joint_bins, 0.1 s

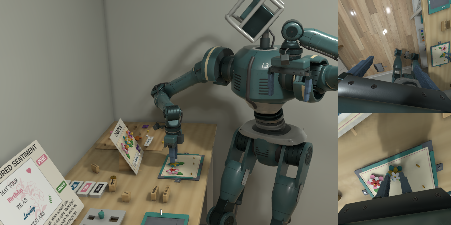R joints 24 59 -46 126 -123 94 122, 325 -260 42, -1 -2 -100, -93 -37 1, 26. L joints 124 59 -84 119 -56 111 -113, 319 239 408, 0 0 -100, 0 -100 0, 110. Torso joints 402. Base. Camera 1506 762 790, -71 -62 -33, -65 76 -4

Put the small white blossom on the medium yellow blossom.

127 127 127 127 126 127 128 51 128 128 128 128 128 128 128 255 128 128 128 128
